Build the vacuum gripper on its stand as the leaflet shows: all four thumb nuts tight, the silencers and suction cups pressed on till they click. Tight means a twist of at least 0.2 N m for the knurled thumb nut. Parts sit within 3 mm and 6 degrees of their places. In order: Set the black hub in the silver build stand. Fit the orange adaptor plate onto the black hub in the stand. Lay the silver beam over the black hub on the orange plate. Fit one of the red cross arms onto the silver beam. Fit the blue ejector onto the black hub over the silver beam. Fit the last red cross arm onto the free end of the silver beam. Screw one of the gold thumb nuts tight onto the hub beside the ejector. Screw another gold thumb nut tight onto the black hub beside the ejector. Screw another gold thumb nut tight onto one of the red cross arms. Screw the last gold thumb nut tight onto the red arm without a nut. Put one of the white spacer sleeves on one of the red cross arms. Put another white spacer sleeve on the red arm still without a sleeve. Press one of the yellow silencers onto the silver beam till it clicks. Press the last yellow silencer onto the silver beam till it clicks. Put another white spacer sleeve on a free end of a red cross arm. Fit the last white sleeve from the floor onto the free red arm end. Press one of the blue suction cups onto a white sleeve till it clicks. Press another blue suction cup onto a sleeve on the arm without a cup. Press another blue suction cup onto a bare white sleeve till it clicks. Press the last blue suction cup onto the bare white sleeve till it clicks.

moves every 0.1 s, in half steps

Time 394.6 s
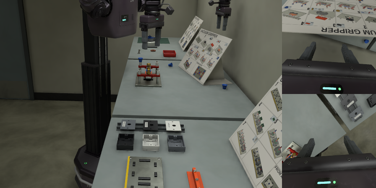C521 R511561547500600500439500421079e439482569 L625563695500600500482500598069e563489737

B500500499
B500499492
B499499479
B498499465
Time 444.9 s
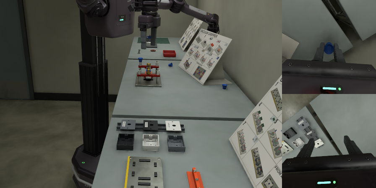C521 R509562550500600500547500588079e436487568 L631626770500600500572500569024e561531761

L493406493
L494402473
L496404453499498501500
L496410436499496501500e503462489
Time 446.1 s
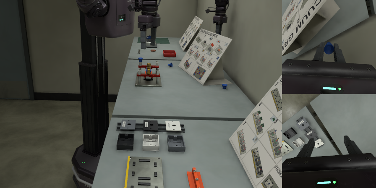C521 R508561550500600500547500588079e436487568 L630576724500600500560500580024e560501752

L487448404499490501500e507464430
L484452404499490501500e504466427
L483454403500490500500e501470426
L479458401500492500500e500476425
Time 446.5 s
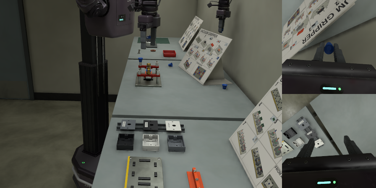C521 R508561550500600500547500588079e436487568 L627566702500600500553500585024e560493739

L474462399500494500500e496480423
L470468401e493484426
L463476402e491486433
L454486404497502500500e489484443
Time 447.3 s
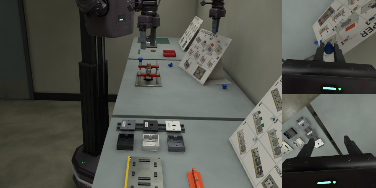C521 R508562549500600500547500588079e436487568 L605563662500600500562499579024e556485719

L413544457499528501500
L410548468499530501500
L408550478499532501500
L405550483499532501500e505508506
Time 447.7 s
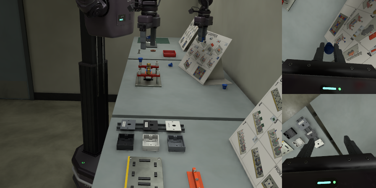C521 R508562549500600500547500588079e436487568 L585574655500600500578500562024e558488723

L403548487500532500500
L403546490500532500500
L401544492499532501500
L398538491499530501500
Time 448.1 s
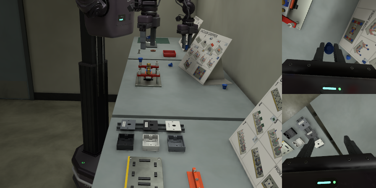C521 R508562549500600500547500588079e436487568 L563585652500600500591500541024e559489723

L398532492500528500500
L396524489500528500500
L393518486499526501500
L392512484499522501500
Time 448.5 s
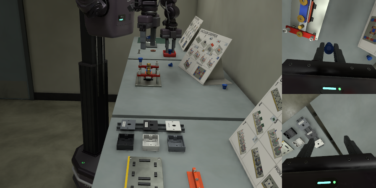C521 R508562549500600500547500588079e436487568 L540590648500600500598500522024e559491716

L393508483500520500500
L393508480500520500500e478498431
L395508479500520500500e473498428
L396514477500518500500e469506423
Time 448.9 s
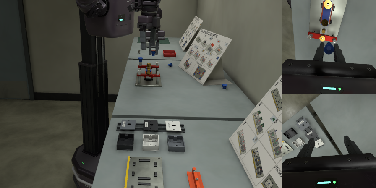C521 R508562549500600500547500588079e436487568 L516592643501600500600499506024e555491701

L401524479500516503500e468516422
L420542483500514503500
L445554487499510501500
L471550494499506501500
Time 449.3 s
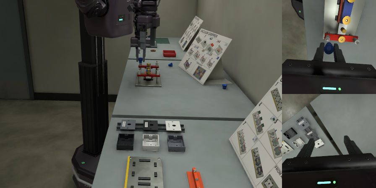C521 R508562549500600500547500588079e436487568 L501602639500600500600500497024e548496685

L489538499499504499500
L497520503
hold
hold
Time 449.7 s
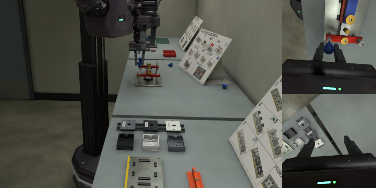C521 R508562549500600500547500588079e436486568 L500606639500600500600500496026e547499682

L500500503499500501508
L500500503499500501508
L500498503500500500508
L500498503500500500508
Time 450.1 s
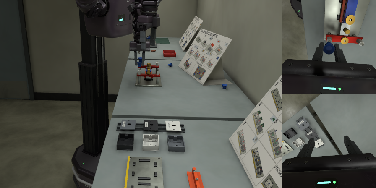C521 R508562549500600500547500588079e436487568 L500606639500600500600500496028e548499682

hold
L498500504500500500508
L500500506
L503500506500500500508
L501500504
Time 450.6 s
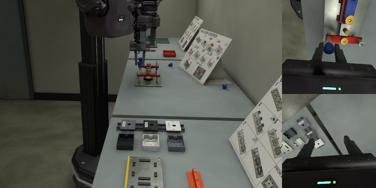C521 R508562549500600500547500588079e436487568 L500606639500600500600500496029e548499683

hold
hold
L498506504
L498514504
L498514504
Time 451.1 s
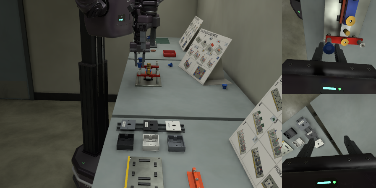C521 R508562549500600500547500588079e436487568 L500608639500600500600500496029e548501682

L498510504
L500508503
L500506503
Le495496497
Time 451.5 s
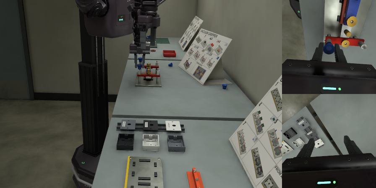C521 R508562549500600500547500588079e436487568 L500610639500600500600500496029e548502681

L500502503
hold
hold
hold
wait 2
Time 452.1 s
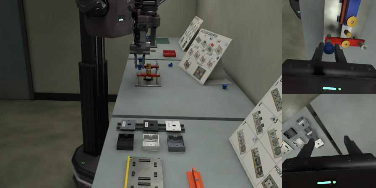C521 R508562549500600500547500588079e436487568 L500610639500600500600500496029e547501681

L500496503
hold
hold
hold
L499504501500500500490
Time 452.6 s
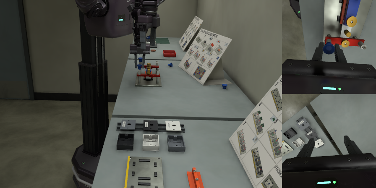C521 R508562549500600500547500588079e436487568 L500610639500600500600500496029e547501681

L499510501
L500512503
L500510503
L500512503
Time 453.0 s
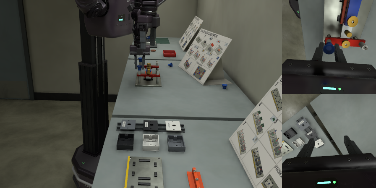C521 R508562549500600500547500588079e436487568 L500611639500600500600500496028e547502681

L500510503
L500506503
L500500503
L500496503
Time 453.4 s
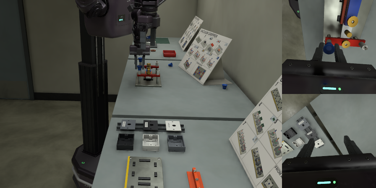C521 R508562549500600500547500588079e436487568 L500611639500600500600500496028e547502681

L500492503
hold
L498492504
hold
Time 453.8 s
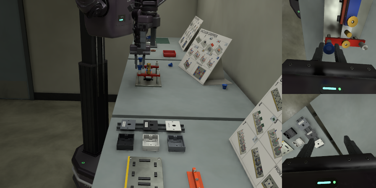C521 R508562549500600500547500588079e436487568 L500611639500600500600500496028e548502681

hold
L499500501
L499502501500500500510
hold
